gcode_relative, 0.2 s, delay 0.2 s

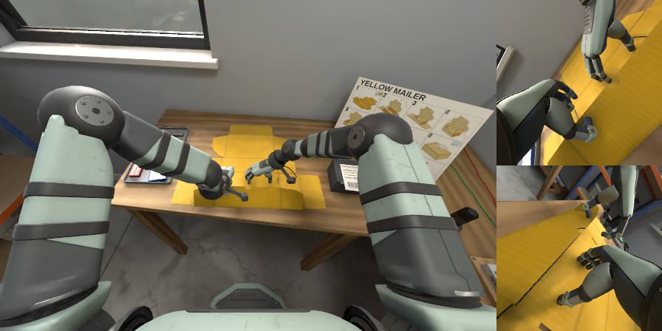R 528 -44 14, 3 1 -100, 3 100 1, 69, tips 10 -3 104, 18 79 105, 4 79 105, -10 80 102. L 494 66 48, 11 -1 -99, -99 13 -11, 27, tips 15 -13 90, 13 -68 91, 5 -37 63, -9 -34 56. Base. Head 0 52. Camera 124 0 622, 62 0 -78, 0 -100 0

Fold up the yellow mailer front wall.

T1 G91 G1 X0.1 Y-0.4 Z2.3 A0.0 B0.0 C0.0 S67.1
T2 G91 G1 X-21.8 Y28.2 Z-2.8 A0.1 B0.0 C-3.9 S26.6
T2 M100 (thumb) -0.3 1.3 -0.6
